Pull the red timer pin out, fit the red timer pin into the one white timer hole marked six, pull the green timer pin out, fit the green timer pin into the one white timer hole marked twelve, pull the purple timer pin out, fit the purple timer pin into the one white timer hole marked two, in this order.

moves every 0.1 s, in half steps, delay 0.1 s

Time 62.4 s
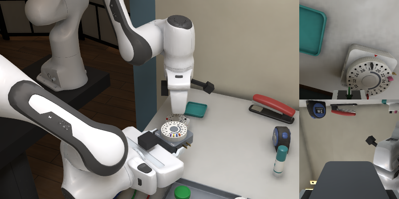C534 R513659432575500566434500575074e385582408 L522676489500600500495500400005e450557554

L502512501
L502512501
L500510500
L498508499
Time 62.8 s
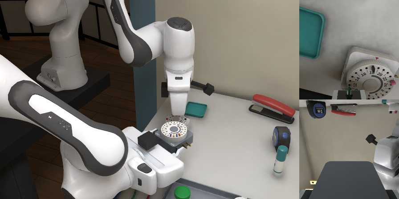C534 R513659432575500566434500575074e385582408 L522678489500600500494500400005e451558553

L500510500
hold
hold
L500500500
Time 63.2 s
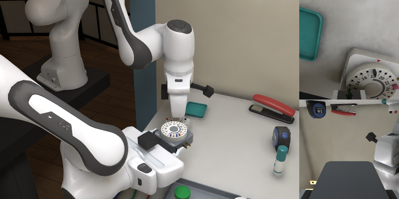C534 R513659432575500566434500575074e385582408 L522679489500600500494500400005e451558553

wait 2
L500506500
L500510500
L500512500
L500512500
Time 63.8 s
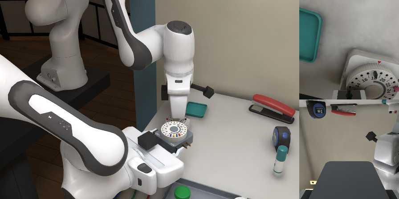C534 R513659432575500566434500575074e385582408 L522680489501600499494499400005e452558552

L499514502
L499512502
hold
L499502502
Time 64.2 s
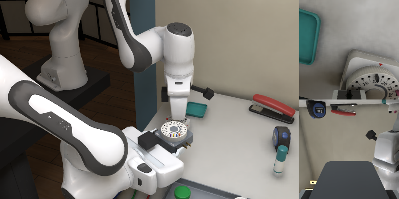C534 R513659432575500566434500575074e385582408 L522681489501600499494499400005e452559552

hold
hold
L499502502499500502510
L499502502499500502509
hold
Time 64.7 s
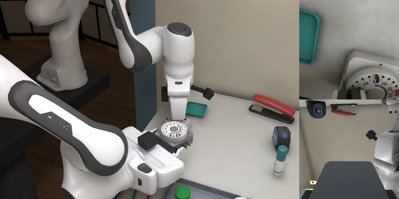C534 R513659432575500566434500575074e385582408 L522681489500600499494499400005e452559552

L500502500
L500498500
L500482500
L499466497
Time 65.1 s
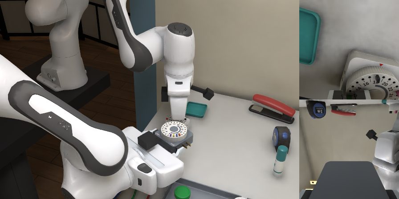C534 R513659432575500566434500575074e385582408 L522681490500600499494499400014e452558553

L496454488501500498500
L487452475503502499500
L473448453502506501500
L464446433500510500500
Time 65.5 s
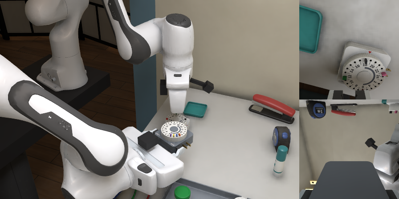C534 R513659432575500566434500575074e385582408 L520671486500600500493500400014e447555554

L457444424500512500500
L459442423500510500500
L459442423500510500500e479498485
L459444423500512500500
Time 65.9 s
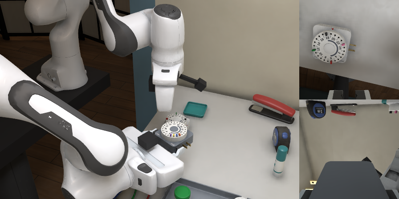C534 R513659432575500566434500575074e385582408 L511658469500600500485500401014e443554552

L464446421500512500500
L474452420500510500500
L489464415500510500500
L507476413500512500500
